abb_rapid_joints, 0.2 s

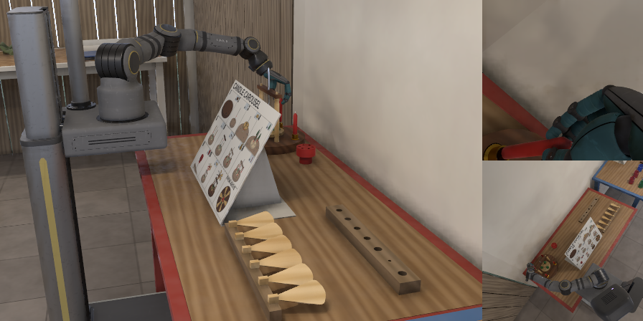R joints -59 81 -68 53 37 51 35, 614 233 127, -5 -22 -97, 97 -26 1, 6, tips 12 30 104, 20 49 105, 5 48 105. Torso joints 595. Base. Camera 31 -1605 594, 22 92 -34, 97 -24 -2
MoveAbsJ [-59.2,81.2,-68.3,53.5,37.2,51.1,34.7], vmax, fine, tool0;
g_MoveTo 6.0;
Set_thumb [12.4,30.0,104.1];
Set_index [19.9,48.9,105.1];
Set_middle [5.0,48.2,105.2];
Set_torso [594.8];
Set_base [0.0,0.0,0.0];

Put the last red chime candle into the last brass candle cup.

MoveAbsJ [-60.6,82.9,-70.7,54.0,39.2,51.2,34.8], vmax, fine, tool0;
g_MoveTo 0.0;
Set_thumb [13.6,41.9,100.2];
Set_index [18.3,40.9,102.1];
Set_middle [4.9,44.1,103.5];
Set_base [0.3,0.0,0.0];
